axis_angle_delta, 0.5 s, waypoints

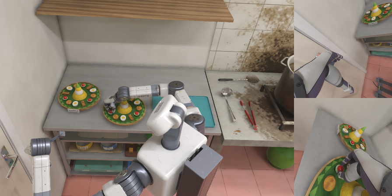R 659 -150 47, 0 0 -100, 97 26 0, 10, tips 16 28 125, 15 63 126, 7 44 70, -10 41 61, -22 40 56. L 492 386 245, 0 0 -100, -100 0 0, 96, tips 15 12 123, 21 -106 124, 4 -106 125, -13 -107 122, -28 -104 102. Base. Camera -299 550 1268, 49 -54 -68, -72 -70 4

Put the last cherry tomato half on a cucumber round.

right position: 0.0 0.0 -0.2; gripper: 0.7; thumb: 0.0 0.2 0.0; index: 0.0 -0.1 0.0; middle: 0.0 0.0 0.0; ring: 0.0 0.0 0.0; little: 0.0 0.0 0.0
left position: 0.0 0.0 0.0
base: 0.0 0.0 0.0
